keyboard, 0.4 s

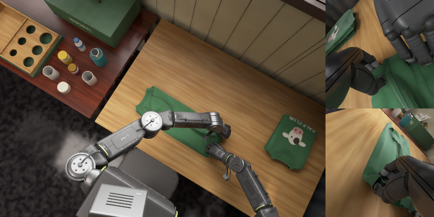R 251 1236 -4, -7 100 5, -77 -9 63, 2, tips 14 40 98, 17 53 103, 4 55 103, -10 57 102, -23 59 92. L 300 1236 91, -7 100 4, -92 -8 39, 2, tips 14 -38 99, 18 -53 104, 3 -53 103, -11 -55 103, -23 -57 91. Base. Camera 1248, 0 98 18, 100 0 0

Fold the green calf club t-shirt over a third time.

R> a2 r1 w1 x2 thumb -2 -7 6 index 0 0 1 middle 0 -2 1 ring 0 -4 0 little 0 -5 -1 L> a4 w1 x2 thumb -2 10 6 index 0 -3 3 middle 1 0 1 ring 0 5 0 little 0 5 0
